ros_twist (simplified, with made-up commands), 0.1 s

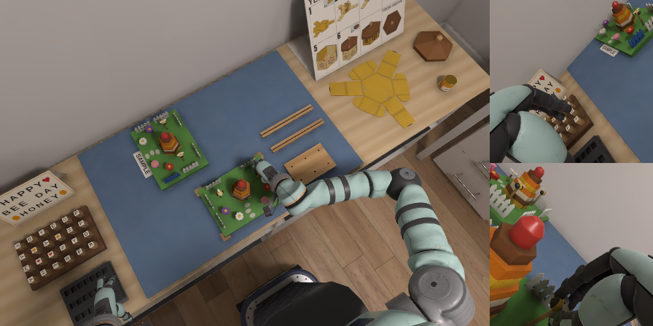R 551 -120 87, 31 1 -95, 95 2 31, 10, tips 12 25 105, 20 48 106, 5 48 106. L 418 353 252, 0 0 -100, -100 -1 0, 81, tips 13 10 103, 18 -89 104, 3 -89 105. Base. Camera 304 82 1098, 28 -17 -95, -52 -85 0

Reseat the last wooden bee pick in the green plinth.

right_twist: {linear: {x: -0.001, y: 0.021, z: 0.003}, angular: {x: -0.01, y: 0.01, z: -0.15}}
right_gripper: {position: 0.000}
right_thumb: {thumb_x: 0.000, thumb_y: 0.000, thumb_z: 0.000}
right_index: {index_x: 0.000, index_y: 0.000, index_z: 0.000}
right_middle: {middle_x: 0.000, middle_y: 0.000, middle_z: 0.000}
left_twist: {linear: {x: 0.000, y: 0.000, z: 0.000}, angular: {x: 0.00, y: 0.00, z: 0.00}}
left_gripper: {position: 0.081}
left_thumb: {thumb_x: 0.000, thumb_y: 0.000, thumb_z: 0.000}
left_index: {index_x: 0.000, index_y: 0.000, index_z: 0.000}
left_middle: {middle_x: 0.000, middle_y: 0.000, middle_z: 0.000}
cmd_vel: {linear: {x: 0.000, y: 0.000}, angular: {z: 0.00}}
